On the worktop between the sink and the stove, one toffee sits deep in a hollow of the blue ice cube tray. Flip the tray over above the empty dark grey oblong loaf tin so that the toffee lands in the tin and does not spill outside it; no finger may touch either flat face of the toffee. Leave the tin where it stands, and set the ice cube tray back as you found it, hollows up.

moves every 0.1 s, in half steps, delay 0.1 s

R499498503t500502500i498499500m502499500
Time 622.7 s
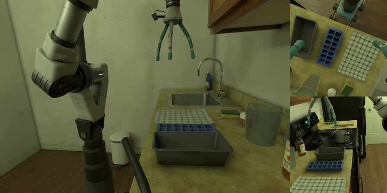C512 R531492423500600500532500595175t500404700i583548700m417548700e468432361

Rt500504499i495497500m504498500
Rt500504500i480488506m505497500
Rt500507500i480489505m506497500
Rt500509501i480489505m506496501
Rt500509501i480488503m507496501
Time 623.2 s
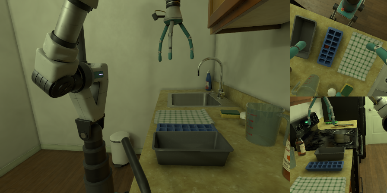C512 R531492423500600500532500595153t500412700i563536705m424544700e468432361

Rt500509500i480488501m507496500
Rt500508500i480488501m506497500
Rt500508500i480489499m506497500
Rt500508500i481489498m506496500
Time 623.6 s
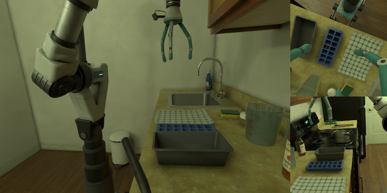C512 R531492423500600500532500595119t500424700i537521707m433539700e468432361

Ri486492497m506496499
Ri491495497
Ri493496496
Ri494497497
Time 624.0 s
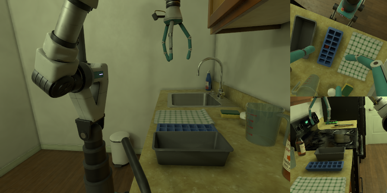C512 R531492423500600500532500595095t500431700i519511703m440535700e468432361

Ri495497497
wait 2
R496498506
hold
R496496506
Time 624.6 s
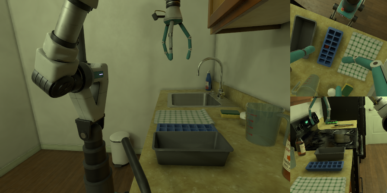C512 R531492423500600500532500595090t500431700i513508700m440535700e468432361

hold
hold
hold
B499500500
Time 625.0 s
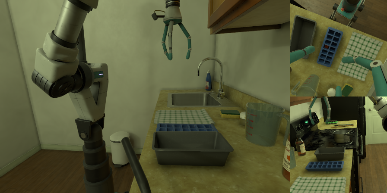C512 R531492424500600500532500595090t500431700i513508700m440535700e468432361

B492500500
B480499500
B467499500
B456499499
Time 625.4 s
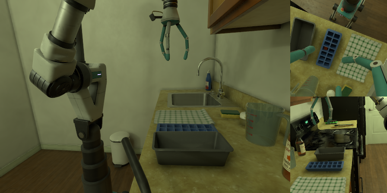C512 R524492426499600500532500595090t500431700i513508700m440535700e460432363

B447499499
B440498500
B437498500
B437499499
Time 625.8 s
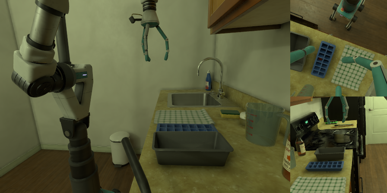C512 R500492433500600500533500595090t500431700i513508700m440535700e437432371

B440499499
B446499499
B454499500
B465499500
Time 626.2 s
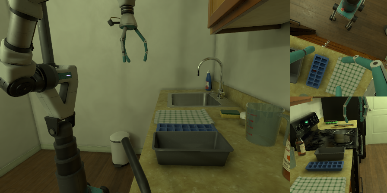C512 R479492440500600500533500594090t500431700i513508700m440535700e419432377

B478499500
hold
hold
hold
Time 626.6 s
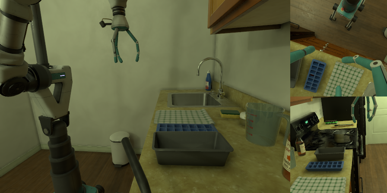C512 R472492442500600500533500594090t500431700i513508700m440535700e409432380

hold
hold
hold
hold
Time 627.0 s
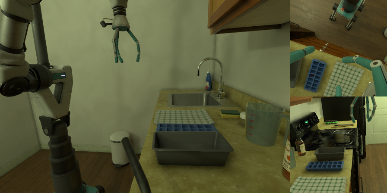C512 R472492442500600500533500594090t500431700i513508700m440535700e409432379

R504506498511498500500
R506514495523496498500
R512526488540496497500
R518536481553496496500
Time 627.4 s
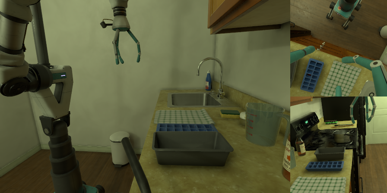C512 R473494442501599511531489594090t500431700i513508700m440535700e409435372

R521542478565498493500
R522548477570502490500
R522552477572506490500
R523554479572510490500
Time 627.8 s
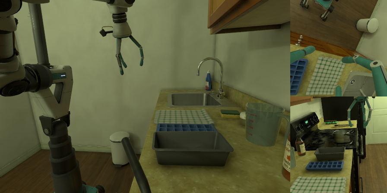C512 R478501440505588548530453583090t500431700i513508700m440535700e407452347

R521556479569516489500
R520556482565520488500
R517554484560524488500
R516554486557526490500
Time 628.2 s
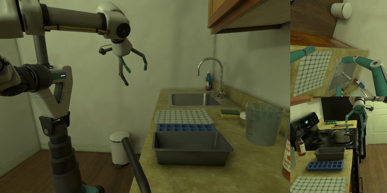C512 R482509438517562576533423555090t500431700i513508700m440535700e401475327

R516554486551530491500
R516552486547532492500
R514550487542536492500
R513550490539538494500
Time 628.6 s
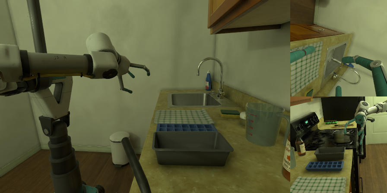C512 R486517436535537586535410525090t500431700i513508700m440535700e392496318

R511548491535538495500
R511546491532538499500
R511544491529540500500
R511544491527542501500
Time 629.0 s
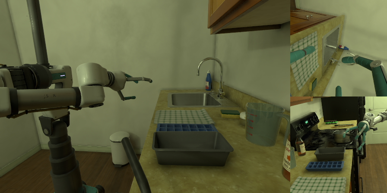C512 R489523434552522583537407502090t500431700i513508700m440535700e386508315

R510542493525542502500
R508540494523542503500
R508540494524542505500
R508538494523540507500
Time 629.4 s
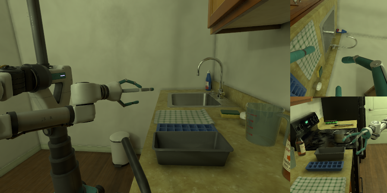C512 R492530431570512570536409480090t500431700i513508700m440535700e381521315

R508536494525540506500
R508532494523540507500
R506532495526540508500
R506530493525540511500
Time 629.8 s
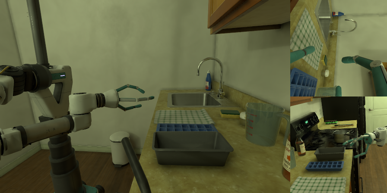C512 R495537428586506551532416457090t500431700i513508700m440535700e382536319

R504532494525540511500
R504532494525540513500
R506532493525540513500e531558539
R506530493526540515500
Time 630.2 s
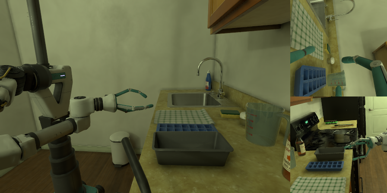C512 R497542425595506531525426438090t500431700i513508700m440535700e386548325

R506530493524540515500
R506530493523540518500
R503530492522540521500
R503528492522542521500e550550563
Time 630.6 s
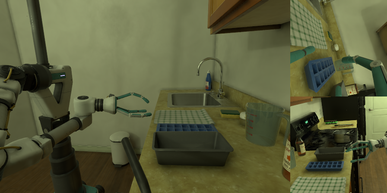C512 R498548422599513510516438423090t500431700i513508700m440535700e394557334

R503526492522542521500e552544567
R503526492521540521500
R501522493515534519500
R498516495512528517500
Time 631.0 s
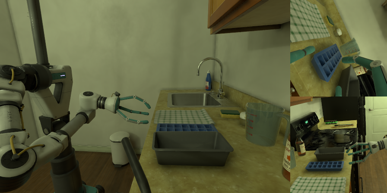C512 R499554419596524491505449414090t500431700i513508700m440535700e403565346

R498508496
hold
hold
hold
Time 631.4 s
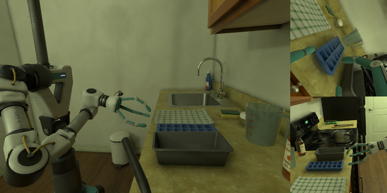C512 R499555417594529484500452412090t500431700i513508700m440535700e405567350

hold
R503518503
R512540501e483506492
R530564498e480508489
R550570493e485504491
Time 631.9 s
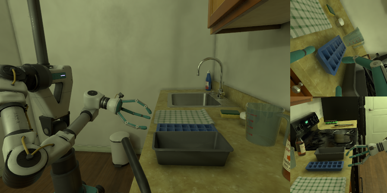C512 R501561417594529484500452412090t500431700i513508700m440535700e403568349

R570560490e496498495
R581542490e509492500
R585522488e521486502
R585512488e526484504
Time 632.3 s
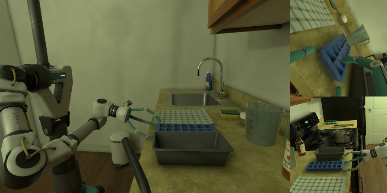C512 R514570415594529484500452412090t500431700i513508700m440535700e404567350

R580504488e527482506
R575500491e526482508
R562498492e523484507
R550498493e518488505
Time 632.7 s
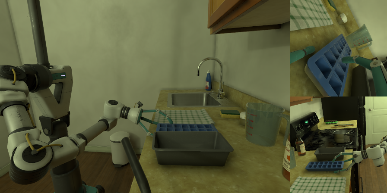C512 R527570413594529484500452412090t500431700i513508700m440535700e409565351

R531498497e512492501
hold
hold
hold
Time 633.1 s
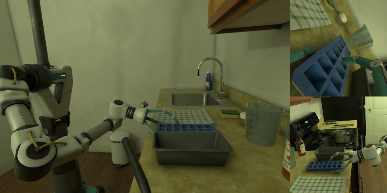C512 R531570412594529484500452412090t500431700i513508700m440535700e411564352

hold
Rt500521501i482490493m520489501
Rt500523501
Rt500523500i482490492m520489500
Rt500522498i484491490m518486499
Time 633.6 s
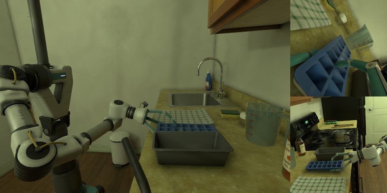C512 R531570412594529484500452412065t500446701i497498693m451532700e411564352

Rt500522498i484490490
Rm518484499
Ri487490492m520484499
Ri488491493m521485499
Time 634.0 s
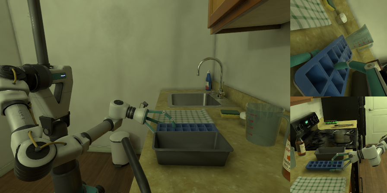C512 R531570412594529484500452412066t500448701i494498691m449532701e411564352

Rm522485499
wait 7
R499476503
R498450501
R497414497e519466489
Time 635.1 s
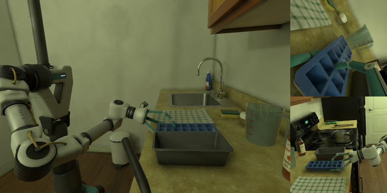C512 R531570412594529484500452412066t500448701i494498692m449532701e411563352

R495390489500500500500e524452480
R493376470e518440468
R490376448e506438454
R486390421496500500500e483438438
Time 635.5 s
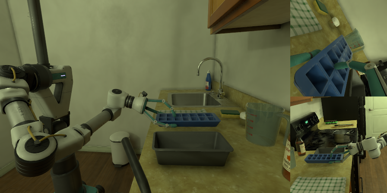C512 R530551409594529485500452412066t500448701i494498692m449532701e415554347

R483410403490500502500e465440428
R483436398479500503500e457444427
R483456403467500504500e455446435
R485474408459502505500e457452443
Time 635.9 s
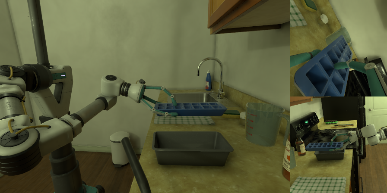C512 R528537393594529483501446416066t500448701i494498692m449532701e409544335

R485482413457502506500e455456448
R485490408457502506500e446462448
R483494404461500506500e438464449
R483496409469500505500e435472452
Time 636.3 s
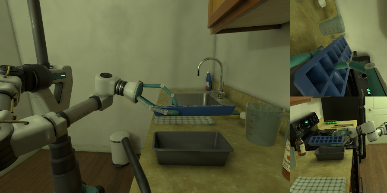C512 R525535376593527475503427432066t500448701i494498692m449532701e401537327

R485496423482500504500e443478462
R490498454e461486476
hold
R498496496
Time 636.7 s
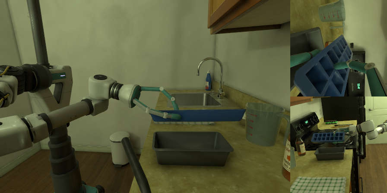C512 R523535364592527472505420440066t500448701i494498692m449532701e394534322

hold
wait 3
R500496504
hold
hold
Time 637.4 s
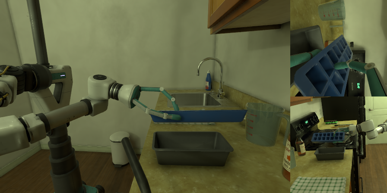C512 R523535364592527472505420440066t500448701i494498692m449532701e394534322

R499496503
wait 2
R498498505481500502500
R499500507463500506500
R500506511442500513500
R501512513429500517500e534482511
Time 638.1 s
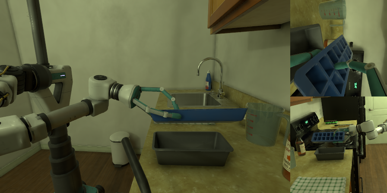C512 R523535364592525469507414450066t500448701i494498692m449532701e396534323

R499516513421498520500e533478509
R499518512418496522500e528476509
R500518509418496523500e523478507
R500518509418496523500e523476507
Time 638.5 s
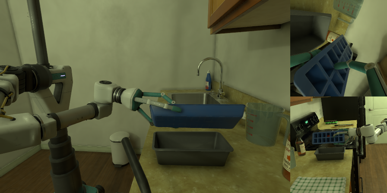C512 R523537365589519460518402493066t500448701i494498692m449532701e402530325

R499518507418494522500e518478505
R498520505417494520500e512480501
R496516502418492517500e504484498
R497514499417492515500e500480496
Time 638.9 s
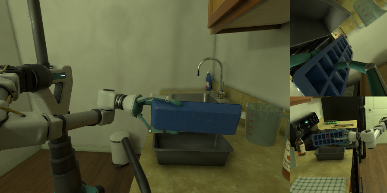C512 R523541365589510455530413540066t500448701i494498692m449532701e405527326

R497512499417492515500e497478493
R497510497417492515500e494476492
R496508495416492513500e491474489
R495506494416490513500e488472488
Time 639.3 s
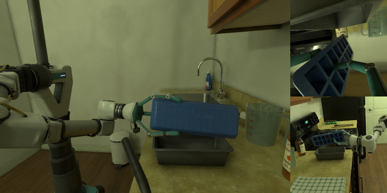C512 R523542364591497458534445576066t500448701i494498692m449532701e405523325

R497508493418490513500e485470485
R497506493421492514500e485470485
R497504493432494511500
R496500495447494508500
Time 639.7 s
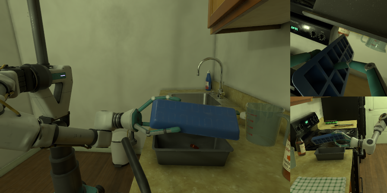C512 R523543363593487467532489594066t500448701i494498692m449532701e403518323

R497498499468496506500e485496491
R498498501
hold
hold
